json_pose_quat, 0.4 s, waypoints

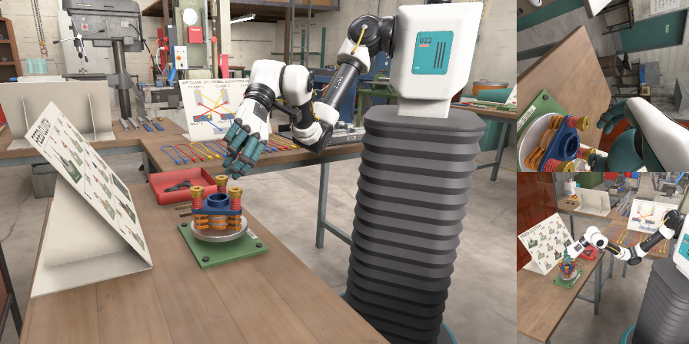R 573 -348 165, 40 -47 -78, 76 65 0, 38, tips 15 20 124, 23 73 125, 6 73 125, -10 40 66, -22 39 59. Base. Camera 1135 -44 373, -87 -38 -33, -40 92 1
{"arm": {"position": [0.573, -0.348, 0.165], "rotation": [0.299, 0.392, 0.859, -0.139], "gripper": 0.038, "thumb": [0.015, 0.020, 0.124], "index": [0.023, 0.073, 0.125], "middle": [0.006, 0.073, 0.125], "ring": [-0.010, 0.040, 0.066], "little": [-0.022, 0.039, 0.059]}, "base": [0.000, 0.000, 0.000]}

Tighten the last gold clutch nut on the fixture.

{"arm": {"position": [0.554, -0.371, 0.163], "rotation": [0.319, 0.187, 0.927, -0.066], "thumb": [0.014, 0.020, 0.124], "index": [0.024, 0.074, 0.125], "middle": [0.007, 0.073, 0.125], "little": [-0.021, 0.039, 0.060]}}
